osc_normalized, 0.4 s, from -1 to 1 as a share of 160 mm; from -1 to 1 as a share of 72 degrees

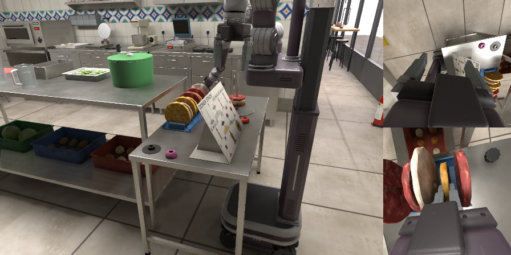R 501 -400 795, 51 2 -86, 2 -100 -1, 15. L 126 477 1169, 2 10 -99, 93 -36 -1, 94. Base. Camera -49 1300 1328, 33 -85 -41, -94 -35 -3

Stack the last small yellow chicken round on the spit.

[-0.025, -0.008, 0.398, -0.005, -0.004, 0.006, 1.00, 0.002, -0.002, 0.001, 0.000, 0.000, 0.000, -1.00, 0.000, 0.000, 0.000]
